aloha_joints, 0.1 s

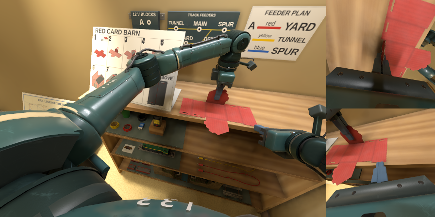R joints 98 45 -109 123 -151 43 -101, 511 -57 16, 71 48 -52, 54 -84 -4, 0. L joints 93 16 -78 58 85 -102 -28, 586 112 40, 1 0 -100, -94 -35 -1, 1. Torso joints 214. Base. Camera 99 49 332, 63 44 -64, 57 -82 0
[1.618, 0.274, -1.364, 1.015, 1.485, -1.773, -0.483, 0.01, 1.719, 0.794, -1.900, 2.151, -2.635, 0.743, -1.765, 0.00, 0.214, 0.000, 0.000, 0.000]

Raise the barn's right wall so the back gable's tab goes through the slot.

[1.617, 0.276, -1.364, 1.016, 1.486, -1.772, -0.484, 0.01, 1.719, 0.794, -1.900, 2.151, -2.635, 0.743, -1.765, 0.00, 0.214, 0.000, 0.000, 0.000]
